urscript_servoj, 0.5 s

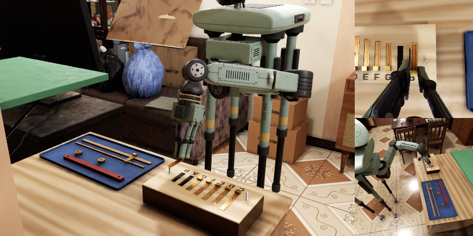R joints -75 101 74 117 -89 -86 -44, 716 121 134, 38 7 -92, 0 -100 -7, 13. Torso joints 615. Base. Camera 1513 684 612, -76 -55 -35, -59 81 0
servoj([-1.3117, 1.7656, 1.2860, 2.0457, -1.5509, -1.4970, -0.7592])
rq_move(227)
set_torso([0.615])
set_base([0.000, 0.000, 0.0000])

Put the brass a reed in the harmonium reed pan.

servoj([-1.3674, 1.7034, 1.3412, 2.0269, -1.4778, -1.4565, -0.6711])
rq_move(255)
set_torso([0.616])
set_base([0.000, 0.000, 0.0001])
